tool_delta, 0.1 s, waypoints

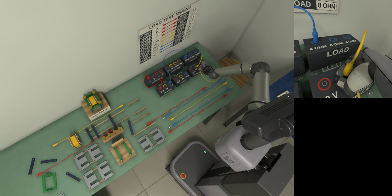R 364 1287 808, -60 77 22, 33 -1 95, 0, tips 17 34 90, 16 41 91, 6 38 52, -8 36 47. Base. Camera 1329, 1 92 40, 100 -1 0

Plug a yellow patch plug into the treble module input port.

R501501499500500500500t498495499i499509500m500498506r500499504 B500500500
